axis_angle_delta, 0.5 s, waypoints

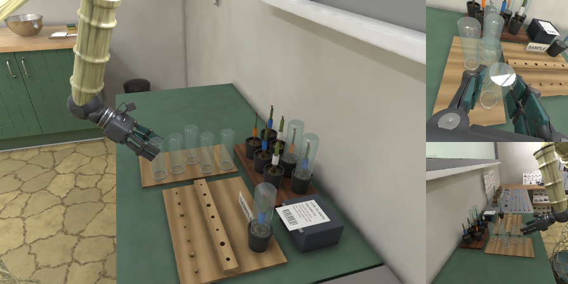R 617 -153 123, 47 -63 -62, -81 -59 -1, 46. Base. Camera 133 -760 644, 66 51 -55, 62 -79 1

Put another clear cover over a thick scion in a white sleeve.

position: -0.1 0.0 1.7; rotation: 0.48 0.66 0.58 0.1; gripper: 4.3
base: 0.0 0.0 0.0
